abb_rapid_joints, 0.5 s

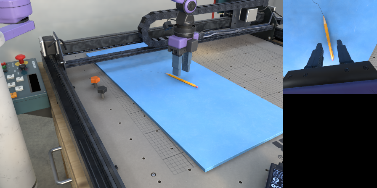R joints -17 -30 68 73 0 39 74, 453 379 49, 0 0 -100, 46 89 0, 37. Camera 598 -428 437, -29 81 -51, 94 33 -1
MoveAbsJ [-16.9,-29.5,67.6,73.1,-0.1,39.2,74.0], vmax, fine, tool0;
g_MoveTo 37.5;

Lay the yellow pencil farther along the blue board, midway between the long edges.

MoveAbsJ [-14.4,-32.3,72.3,69.4,-0.1,38.2,74.4], vmax, fine, tool0;
g_MoveTo 29.9;
